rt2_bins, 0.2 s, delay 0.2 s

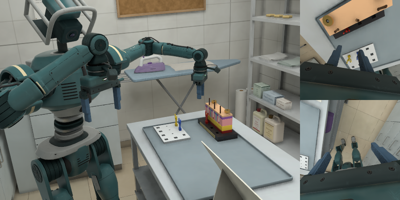R 396 -128 1229, 0 0 -100, 0 -100 0, 110. L 283 607 1046, 0 0 -100, 30 -95 0, 45. Base. Camera 1110 -698 1573, -63 70 -33, 75 65 -6

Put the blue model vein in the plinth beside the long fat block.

0 128 128 128 128 128 128 0 122 119 120 128 128 70 152 128 128 128
